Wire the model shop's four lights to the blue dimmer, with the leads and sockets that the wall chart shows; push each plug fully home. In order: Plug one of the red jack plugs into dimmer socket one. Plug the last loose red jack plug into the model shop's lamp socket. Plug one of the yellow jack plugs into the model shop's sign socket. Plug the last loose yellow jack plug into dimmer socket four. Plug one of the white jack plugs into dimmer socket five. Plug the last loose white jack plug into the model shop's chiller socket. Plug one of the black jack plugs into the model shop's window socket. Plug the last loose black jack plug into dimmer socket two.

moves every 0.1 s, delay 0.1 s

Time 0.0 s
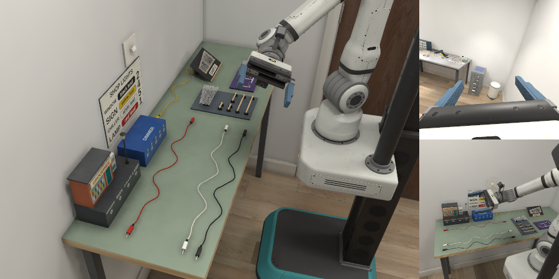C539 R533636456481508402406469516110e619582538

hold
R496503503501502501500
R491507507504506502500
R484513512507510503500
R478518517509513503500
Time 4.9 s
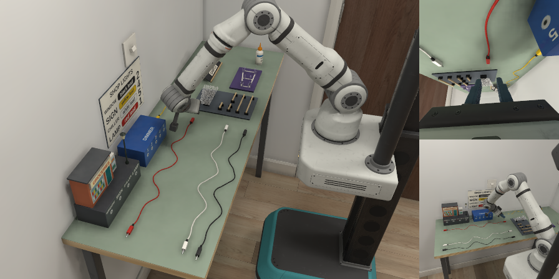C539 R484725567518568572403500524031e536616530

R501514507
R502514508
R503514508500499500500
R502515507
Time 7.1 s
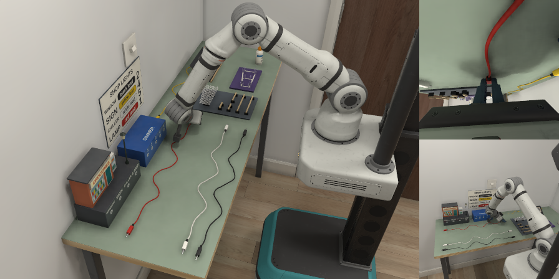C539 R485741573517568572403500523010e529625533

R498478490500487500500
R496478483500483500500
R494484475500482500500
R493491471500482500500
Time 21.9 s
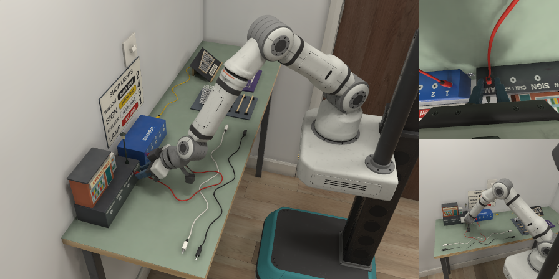C539 R446733489427565522472501404022e540621501

R500500500
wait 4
R508490500500498499500
R516481502500495499500
R522477516500490500500
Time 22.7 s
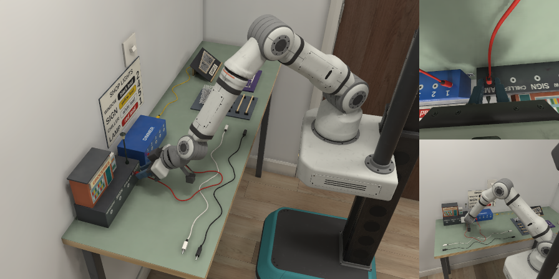C539 R447732489428566521473501404022e541619501

R523481532500487499503
R520488544500486499500
R517495548500486499510
R515499549500485499500
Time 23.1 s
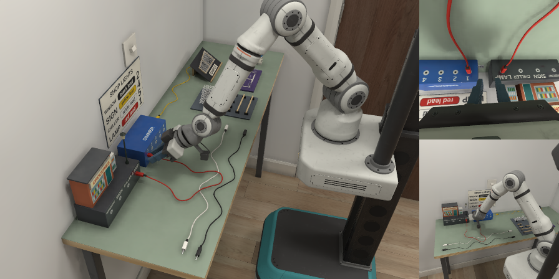C539 R456724500425566508490501401025e548607513

R514499549501485499508
R514499549501485499500
R514499548500485499508
R514499550500485499500
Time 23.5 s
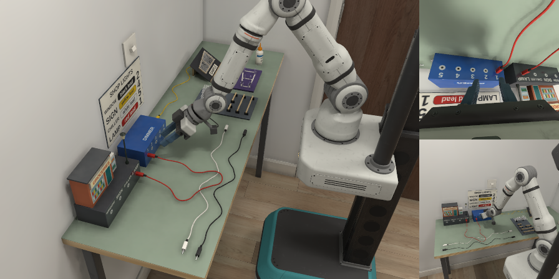C539 R463723522426567492512501401041e551602530

R513499551501485499500
R510501551501485499500
R505503552500484498500
R498507551500484498500
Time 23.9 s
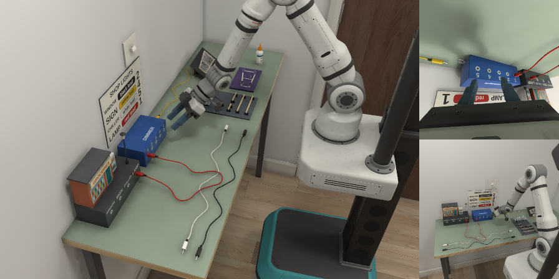C539 R468723544431568476533501406049e553601548

R490511550501485499500
R480515543501485499500
R472519536500485499500
R472518527500487499500
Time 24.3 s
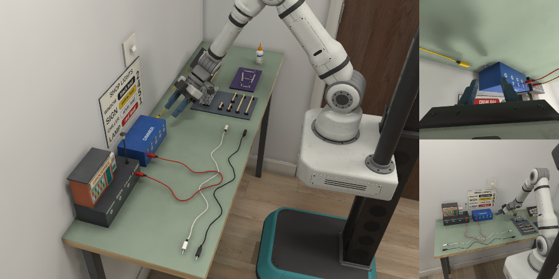C539 R465726563438569463551500414049e548610565

R478515518501491499500
R487508509501495500500
hold
hold
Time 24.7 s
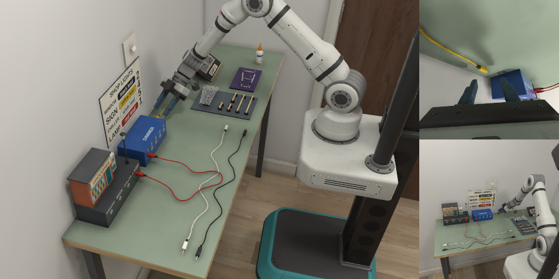C539 R454734573447570453566499425049e540622573

hold
R497503500500500500488
R493506501
R492510501499501501500
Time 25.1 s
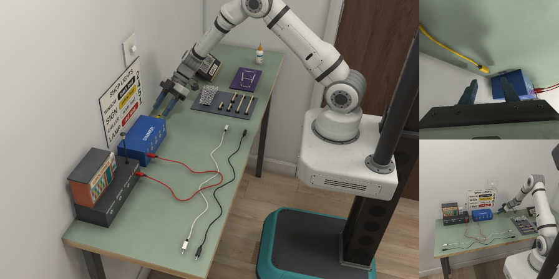C539 R454734573447570453566499425049e539623573

R494511500
R496511500499501501500
R498510500
R500509501
